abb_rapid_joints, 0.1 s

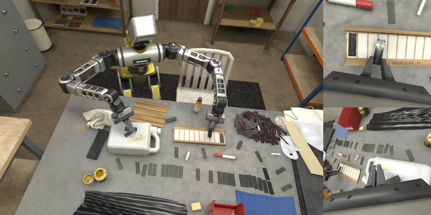R joints 98 50 -85 104 80 -62 55, 551 -143 921, 57 35 -75, 17 -94 -31, 1. L joints 81 57 -84 76 -90 70 -11, 558 360 751, 26 -15 -95, -47 -88 2, 23. Torso joints 242. Base. Camera 1090 -158 1848, -56 18 -81, 25 97 4
T_ROB_R: MoveAbsJ [98.2,49.8,-85.1,104.2,80.0,-61.5,54.6], vmax, fine, tool0;
T_ROB_R: g_MoveTo 1.4;
T_ROB_L: MoveAbsJ [80.7,57.5,-84.4,75.6,-90.1,69.7,-10.9], vmax, fine, tool0;
T_ROB_L: g_MoveTo 22.7;
Set_torso [241.7];
Set_base [0.0,0.0,0.0];

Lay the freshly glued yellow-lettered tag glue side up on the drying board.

T_ROB_R: MoveAbsJ [98.8,50.8,-85.9,93.2,84.7,-62.1,38.9], vmax, fine, tool0;
T_ROB_R: g_MoveTo 0.2;
T_ROB_L: MoveAbsJ [81.5,54.6,-84.5,66.5,-91.3,69.3,-8.2], vmax, fine, tool0;
T_ROB_L: g_MoveTo 0.0;
Set_torso [240.4];
Set_base [-0.1,0.0,0.0];
